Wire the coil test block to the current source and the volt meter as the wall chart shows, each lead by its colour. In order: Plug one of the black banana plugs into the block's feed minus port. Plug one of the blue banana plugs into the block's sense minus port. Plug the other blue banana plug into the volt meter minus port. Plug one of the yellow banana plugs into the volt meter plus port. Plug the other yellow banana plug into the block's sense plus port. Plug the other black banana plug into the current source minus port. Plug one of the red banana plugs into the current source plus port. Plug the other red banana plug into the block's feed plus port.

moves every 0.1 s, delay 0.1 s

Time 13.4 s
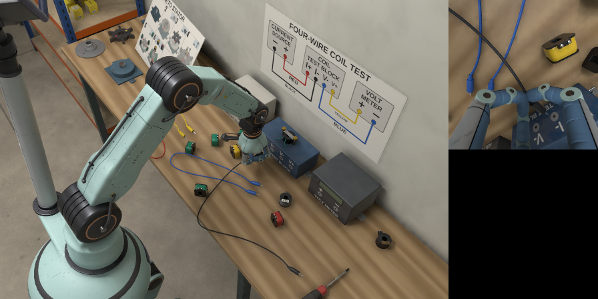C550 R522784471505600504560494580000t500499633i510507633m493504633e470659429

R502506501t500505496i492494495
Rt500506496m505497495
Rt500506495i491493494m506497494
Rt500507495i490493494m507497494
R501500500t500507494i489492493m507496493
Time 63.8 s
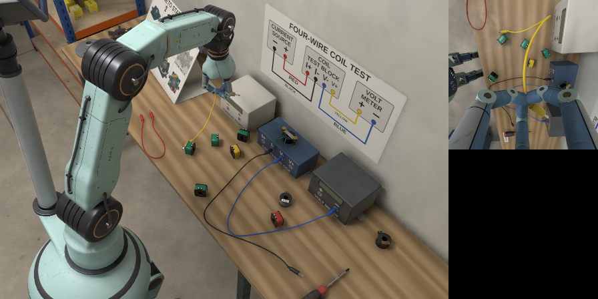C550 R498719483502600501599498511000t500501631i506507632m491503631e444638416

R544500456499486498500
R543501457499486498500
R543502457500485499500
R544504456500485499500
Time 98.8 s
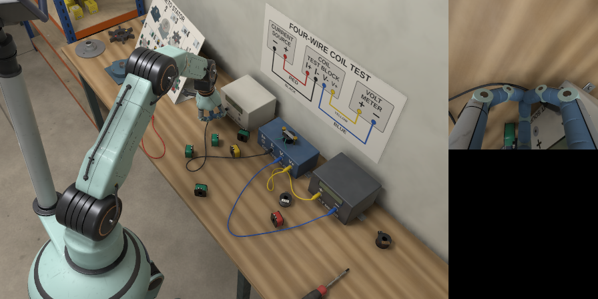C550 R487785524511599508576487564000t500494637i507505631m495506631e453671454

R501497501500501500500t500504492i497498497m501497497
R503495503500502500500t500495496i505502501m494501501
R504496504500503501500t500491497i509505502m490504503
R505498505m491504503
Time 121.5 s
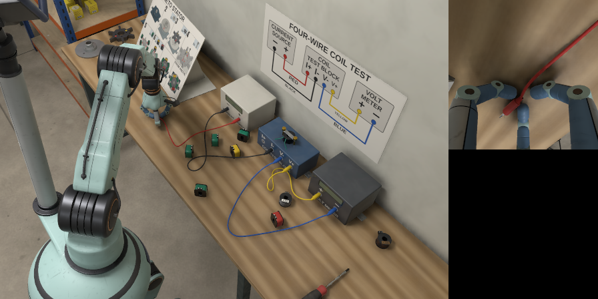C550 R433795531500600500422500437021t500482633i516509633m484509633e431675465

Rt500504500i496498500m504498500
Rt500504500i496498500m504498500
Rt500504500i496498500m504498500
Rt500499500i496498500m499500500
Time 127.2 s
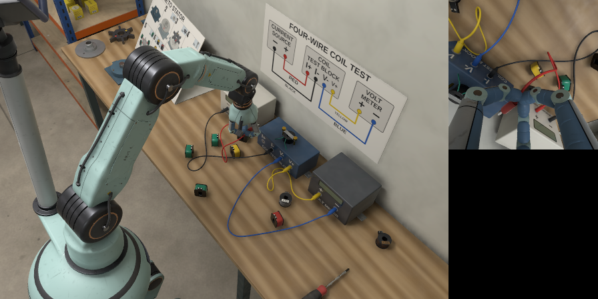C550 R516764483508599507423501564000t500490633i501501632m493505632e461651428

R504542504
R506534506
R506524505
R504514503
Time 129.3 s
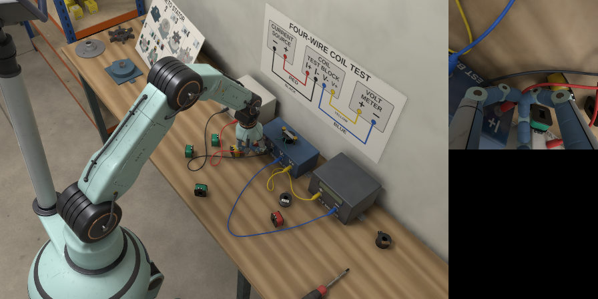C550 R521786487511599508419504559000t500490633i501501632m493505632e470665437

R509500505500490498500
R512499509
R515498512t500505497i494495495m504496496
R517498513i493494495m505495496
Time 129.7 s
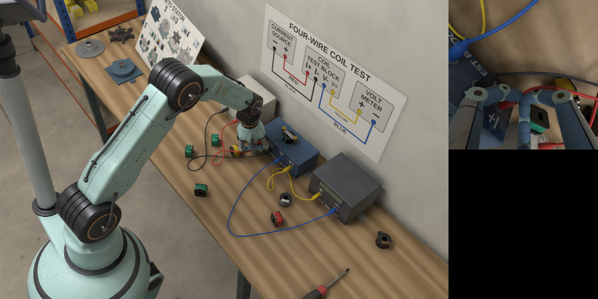C550 R523787488512599509410507544000t500490633i501502633m493506632e471666437

R514499512t500506496i489492493
Ri487492492m505493495
Rt500506495i486491491
Rt500507494i486491490m506492493
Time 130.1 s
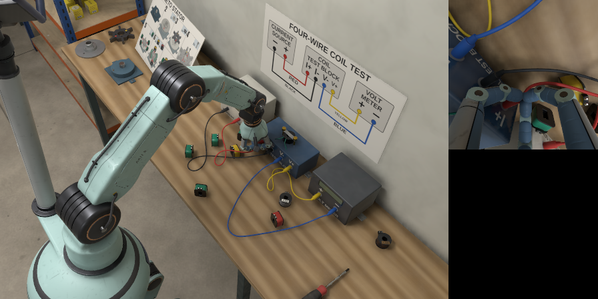C550 R526786489512599509411507544001t500491633i506504634m494507632e472668438

hold
R506499507t500508494i484490489m507492493
R501499503m508491492
R499500502t500509493i483490488m509491491
R498500501
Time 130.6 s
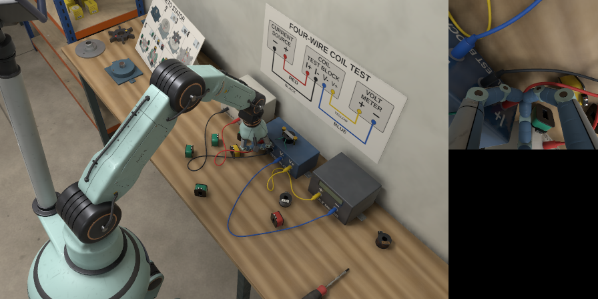C550 R525786489512599509411507544000t500490633i505503634m494507632e471667437

Rt500506494i489494491m506494493
Rt500501497i500500496m499498497
R500499501t500497499i507504499m495501500
Rt500497500i508505500m494502501
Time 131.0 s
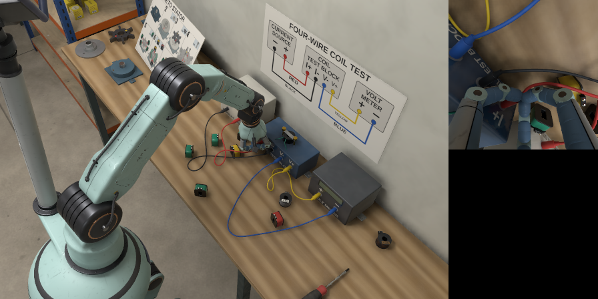C550 R525786489512599509410507544000t500489633i504502633m494505632e471666437

Rt500498500i509503501m494502502
Rt500499500i508503501m497501501
hold
Rt500498500i505502501m499501500
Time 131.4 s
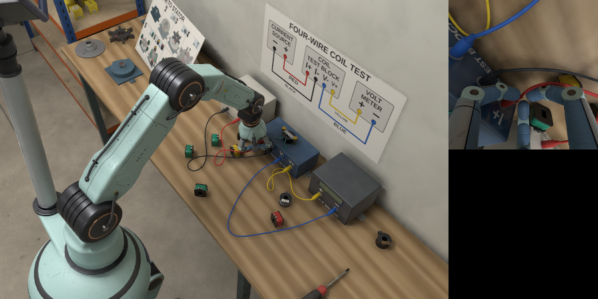C550 R525786489512599509410507544011t500486633i511507632m488507633e470666437

R499495499
R497489498t500499500
R492478494i501500500
R485467488i499499500
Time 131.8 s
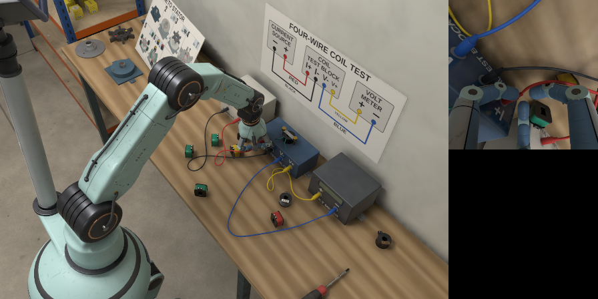C550 R524784489513599510410507544017t500484633i516509633m487508633e470664436

R473457478i497499500
R462452470t500494500i503502500m494503500
R458454467499500501500t500483501i514509502m484509502
R461460469t500480508i523514514m475514514
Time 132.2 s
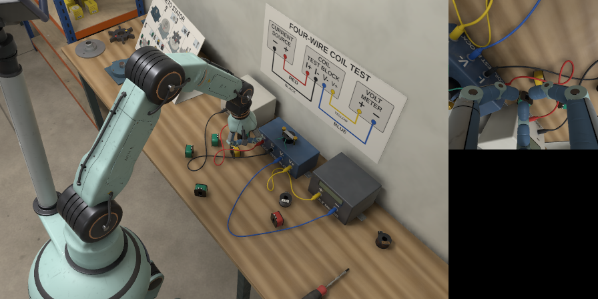C550 R513766480513599510410507544018t500483633i516509633m486509633e458648425

R471471477t500478513
R482482485i512507509
R492492493
hold
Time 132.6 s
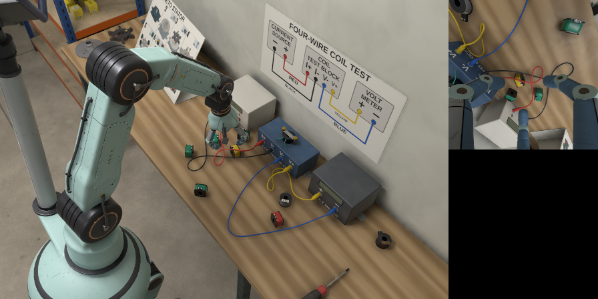C550 R501753470513599510410507544068t500460643i537522646m463522645e445637413

R500500500
Rt500499500
hold
hold
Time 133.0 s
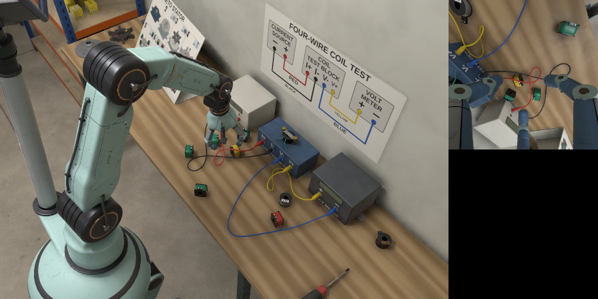C550 R500752469512599509410507544073t500456646i539522646m461523647e445637413

hold
hold
hold
hold
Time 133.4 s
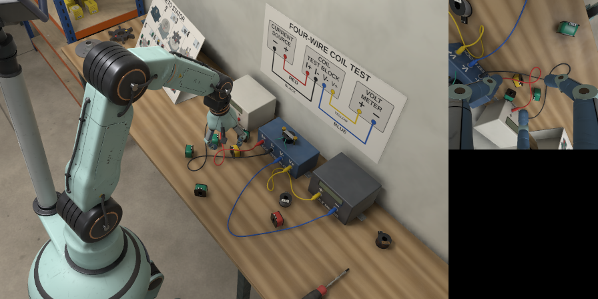C550 R500752469512599509410507544074t500455647i539522646m461523647e445637413

hold
hold
hold
hold
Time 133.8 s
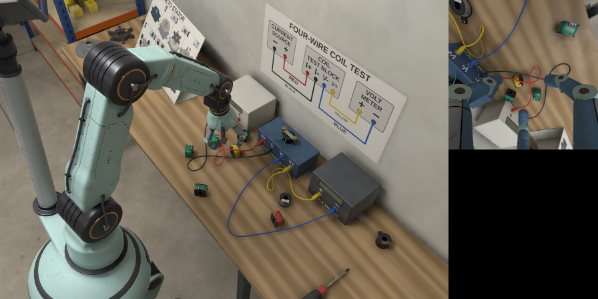C550 R500752469512599509410507544074t500455647i539522646m461523647e445637413

done
